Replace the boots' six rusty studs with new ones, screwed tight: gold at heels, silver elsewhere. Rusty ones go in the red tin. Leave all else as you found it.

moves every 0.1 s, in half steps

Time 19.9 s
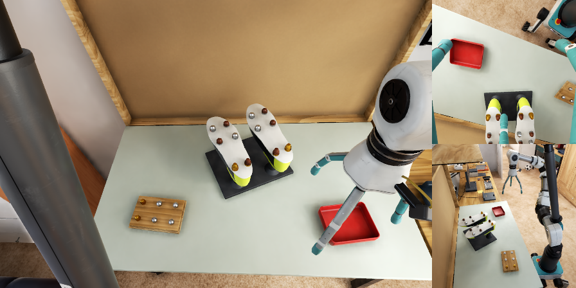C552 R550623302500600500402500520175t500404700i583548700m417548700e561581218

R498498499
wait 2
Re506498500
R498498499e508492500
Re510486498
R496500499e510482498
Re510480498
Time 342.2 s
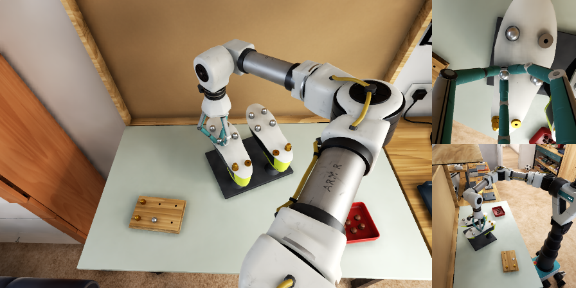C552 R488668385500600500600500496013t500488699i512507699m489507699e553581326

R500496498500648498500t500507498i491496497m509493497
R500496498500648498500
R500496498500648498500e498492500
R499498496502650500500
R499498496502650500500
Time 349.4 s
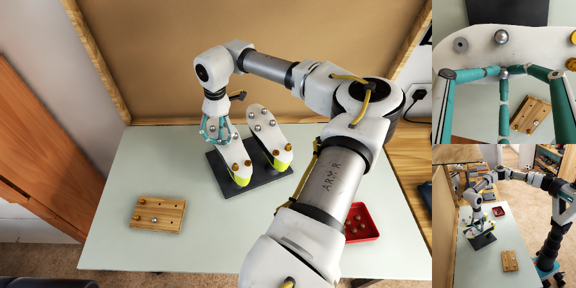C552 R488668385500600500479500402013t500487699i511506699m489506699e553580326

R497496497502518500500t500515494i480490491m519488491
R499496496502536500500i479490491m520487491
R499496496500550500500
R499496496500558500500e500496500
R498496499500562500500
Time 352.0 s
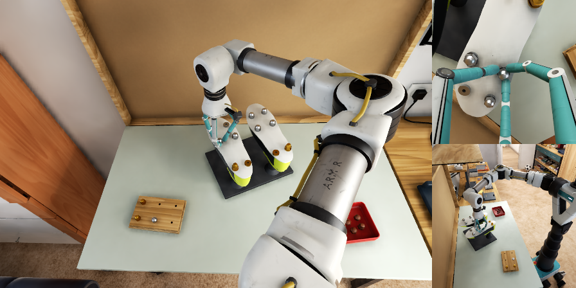C552 R488668385500600500405500468017t500484699i513503699m488511699e553579326

R498492499500472500500
R497486497500482500500
R497478495500488500500t500501500
R486468485500482500500
R470464471500466500500i501502500m499500500
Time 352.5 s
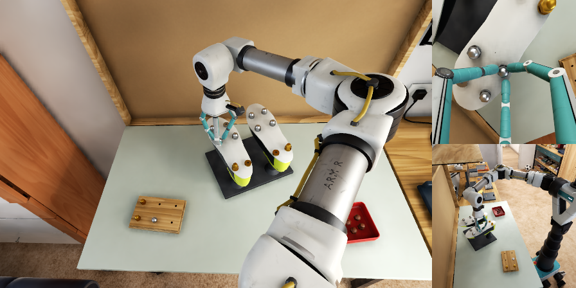C552 R487666385500600500411500454019t500484699i514504699m487511699e553578326

R443470448500440500500t500499500i502504500m498499500
R422482427500414500500t500498501i502504501
R408502414500394500500t500497501i502503501m498499500e477498516
R402522407500382500500i501502501e470506520
R400544406500378500500m499499500e457510527
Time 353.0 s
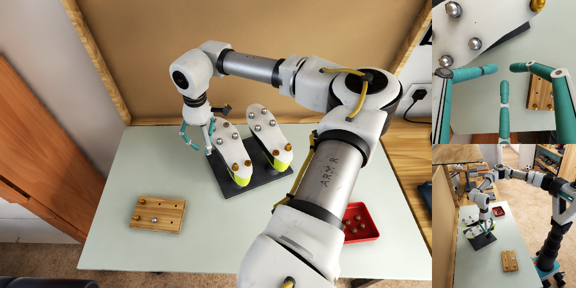C552 R473663372500600500449500414024t500481700i516508699m484510699e549577328

R402558407500376500500
R403568409500376500500
R404572409500376500500
R405572411500376500500
R405572411500376500500
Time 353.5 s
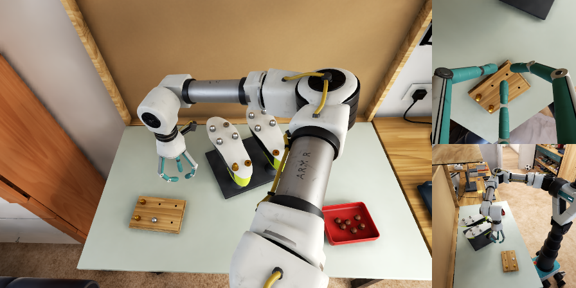C552 R455676355500600500530500405025t500481700i516509700m484510700e538582334

R404572409500376500500e420536533
R405572411500376500500e411538531
R407570412500378500500e408538528
R413564419499386502500e413536522
R431554433499408502500
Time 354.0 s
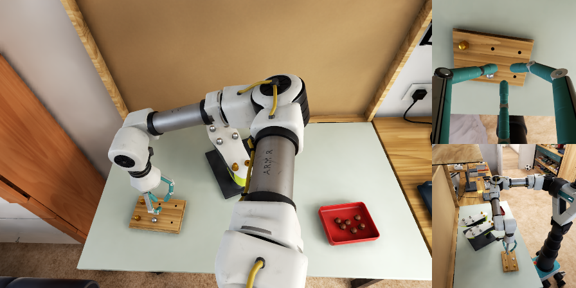C552 R437691338501600500591499458025t500481700i516509700m484510700e520589341

R450538451500432502500
R470522471500460502500
hold
R494502493
hold
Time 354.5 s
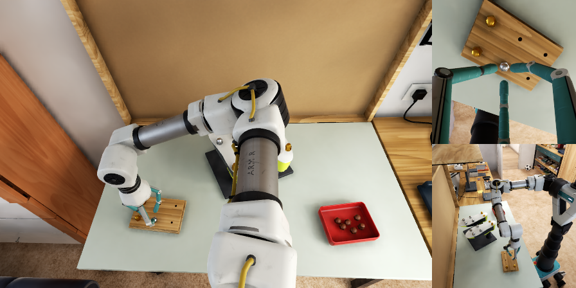C552 R430696332500600500599500487025t500481700i516509700m484510700e512592342

hold
R499506496
R499516496
R499528496
R499534496
R499536496
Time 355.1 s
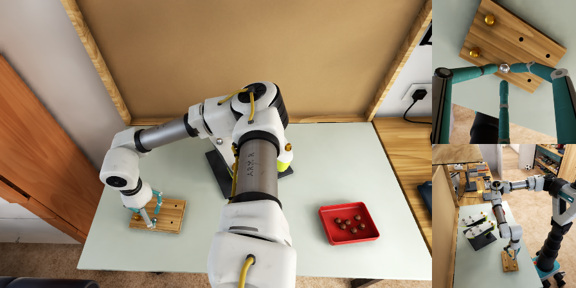C552 R430700332500600500599500487025t500481700i516509700m484510700e512594342

R499532496
R498524499
R498518499
hold
R500506498
